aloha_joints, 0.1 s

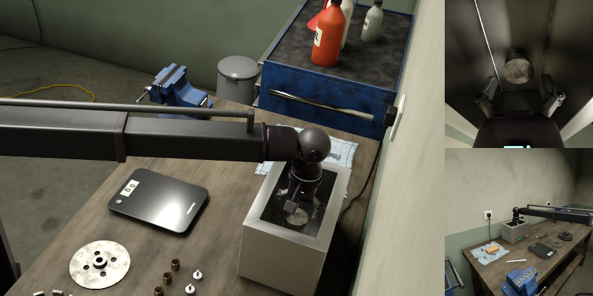R joints -66 245 250 0 -90 -69, 439 892 1004, -1 -1 -100, -71 -71 1, 70. Torso joints 699. Camera 1058 395 1807, -70 34 -63, 39 92 6
[-1.159, 0.245, 0.250, 0.004, -1.578, -1.197, 1.00, 0.699]

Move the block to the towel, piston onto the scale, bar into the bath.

[-1.158, 0.245, 0.250, 0.004, -1.578, -1.206, 1.00, 0.699]
